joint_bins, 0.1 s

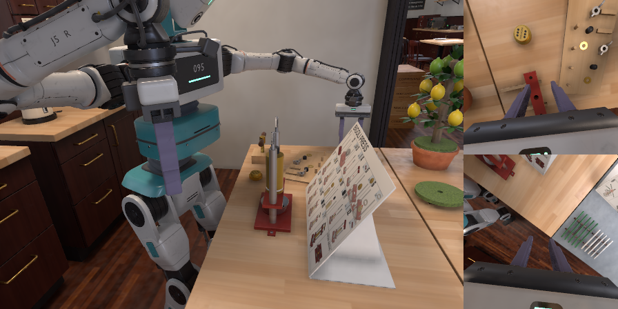R joints 119 72 -95 102 104 -110 -18, 400 -395 349, 1 0 -100, 77 -64 0, 42. L joints 79 66 -95 63 96 -75 -76, 482 540 84, 1 -5 -100, -95 -31 1, 54. Torso joints 363. Base. Camera 720 -680 571, -52 75 -41, 83 55 -6

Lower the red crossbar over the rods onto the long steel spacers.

128 128 128 128 128 128 128 84 124 122 129 110 128 130 122 108 128 128 128 128
